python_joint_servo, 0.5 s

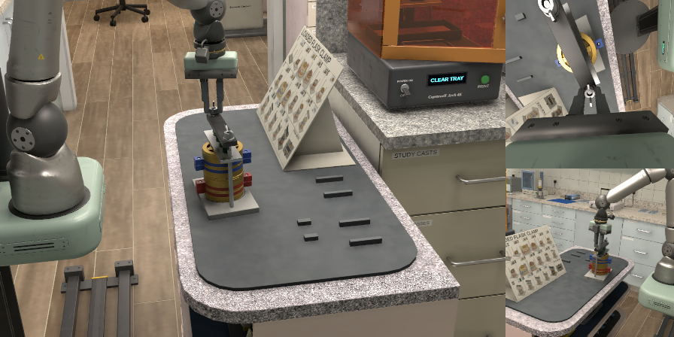R joints 23 6 44 122 -5 54 125, 400 121 201, 0 0 -100, -98 19 0, 18. Torso joints 480. Base. Camera 283 -1300 741, 13 89 -44, 99 -15 -3
arm.servo_j([0.399, 0.105, 0.759, 2.127, -0.085, 0.938, 2.174])
arm.gripper.move(0.018)
torso.move(0.480)
base.move(0.000, 0.000, 0.000)

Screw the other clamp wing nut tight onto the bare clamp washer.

arm.servo_j([0.344, 0.098, 0.700, 2.126, -0.076, 0.939, 2.668])
arm.gripper.move(0.057)
